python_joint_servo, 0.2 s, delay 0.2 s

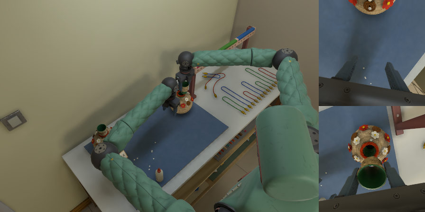R joints 86 59 -92 100 -93 84 -135, 790 -390 1017, 0 0 -100, -6 -100 0, 54. L joints 77 7 -87 87 77 -90 1, 737 -216 972, 0 0 -100, -98 -19 0, 64. Torso joints 755. Base. Camera 53 427 2083, 51 -42 -75, -67 -74 -4
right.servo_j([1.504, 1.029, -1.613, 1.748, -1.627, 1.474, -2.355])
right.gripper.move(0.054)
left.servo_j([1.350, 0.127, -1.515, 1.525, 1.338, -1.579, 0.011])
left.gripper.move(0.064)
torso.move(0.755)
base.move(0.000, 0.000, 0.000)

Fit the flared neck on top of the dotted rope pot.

right.servo_j([1.498, 0.995, -1.608, 1.687, -1.631, 1.469, -2.381])
right.gripper.move(0.048)
left.servo_j([1.349, 0.126, -1.516, 1.526, 1.337, -1.580, 0.013])
